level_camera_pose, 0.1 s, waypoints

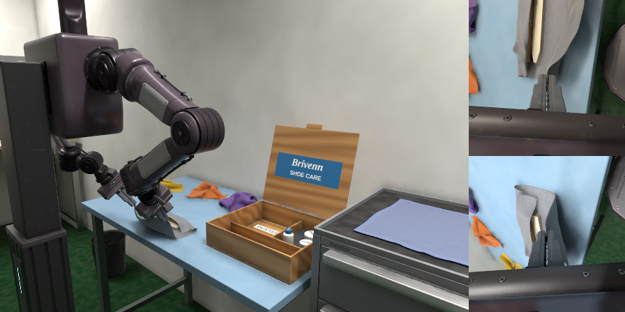R -240 436 1052, 14 79 60, -57 56 -60, 2. L -388 435 1194, 59 79 17, -57 56 -60, 2. Base. Camera 523, 0 21 98, 100 0 0
R440609513514579560443556440002 L403609549559579517443556440002 B500500500

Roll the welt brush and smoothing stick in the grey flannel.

R442607515511582557441551438000 L405607551556582514441551437000 B501500500
